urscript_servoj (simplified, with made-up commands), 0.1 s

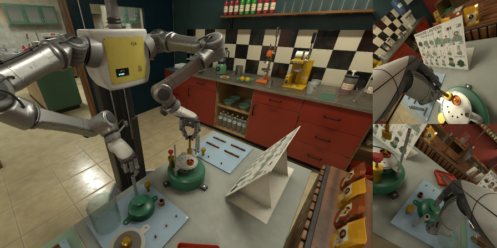R joints 62 66 -126 134 -11 -69 126, 422 -243 161, 0 1 -100, 100 1 0, 29, tips 14 20 134, 16 82 135, 7 47 80, -11 43 72. L joints 90 23 -103 115 66 -98 162, 542 1 265, 0 1 -100, -67 -74 -1, 6, tips 17 -40 134, 26 -61 135, 7 -64 135, -11 -46 60. Torso joints 896. Base. Camera 980 -506 700, -59 65 -48, 74 67 0
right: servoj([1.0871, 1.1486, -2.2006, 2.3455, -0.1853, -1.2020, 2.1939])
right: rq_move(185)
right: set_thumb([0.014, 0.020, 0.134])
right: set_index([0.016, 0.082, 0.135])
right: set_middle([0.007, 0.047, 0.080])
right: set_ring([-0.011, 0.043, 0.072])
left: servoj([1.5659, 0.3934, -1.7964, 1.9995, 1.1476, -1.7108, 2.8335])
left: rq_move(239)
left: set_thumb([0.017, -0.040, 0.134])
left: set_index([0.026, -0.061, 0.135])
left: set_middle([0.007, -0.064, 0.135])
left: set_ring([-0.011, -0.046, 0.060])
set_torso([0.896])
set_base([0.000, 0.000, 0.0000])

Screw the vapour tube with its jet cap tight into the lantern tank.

right: servoj([1.0866, 1.1486, -2.2004, 2.3472, -0.1855, -1.2047, 2.1937])
right: set_ring([-0.011, 0.043, 0.071])
left: rq_move(255)
left: set_thumb([0.016, -0.053, 0.130])
left: set_index([0.024, -0.055, 0.133])
left: set_middle([0.006, -0.056, 0.132])
set_base([0.000, 0.000, -0.0003])
